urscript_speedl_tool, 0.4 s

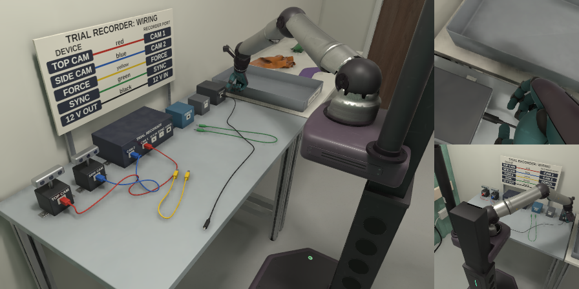R 77 638 1487, -48 86 -15, 52 42 74, 13, tips 17 27 106, 17 67 108, 7 43 74, -10 41 66, -21 40 59. Base. Camera 1502, 2 54 84, 100 -3 0

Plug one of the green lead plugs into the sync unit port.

speedl(in_tool([-0.011, -0.037, -0.009, -0.05, -0.01, -0.09]), a=5)
rq_move(222)
set_thumb([0.001, 0.003, -0.001])
set_index([0.001, -0.004, -0.001])
set_middle([0.000, 0.000, 0.000])
set_ring([0.000, 0.000, 0.000])
set_little([-0.001, -0.003, 0.002])
set_base([0.000, 0.000, 0.000])
